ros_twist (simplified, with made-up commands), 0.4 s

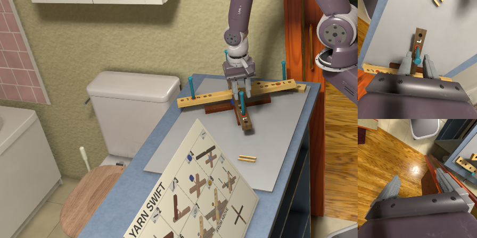R 318 -145 311, 0 0 -100, 0 100 0, 94. L 273 416 162, 0 0 -100, 19 98 0, 31. Base. Camera -1062 898 1078, 81 -15 -57, -29 -94 -16

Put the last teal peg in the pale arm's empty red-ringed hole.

right_twist: {linear: {x: 0.000, y: 0.000, z: 0.000}, angular: {x: 0.00, y: 0.00, z: 0.00}}
right_gripper: {position: 0.094}
left_twist: {linear: {x: 0.015, y: -0.017, z: 0.129}, angular: {x: 0.00, y: 0.00, z: -0.01}}
left_gripper: {position: 0.031}
cmd_vel: {linear: {x: 0.000, y: 0.000}, angular: {z: 0.000}}
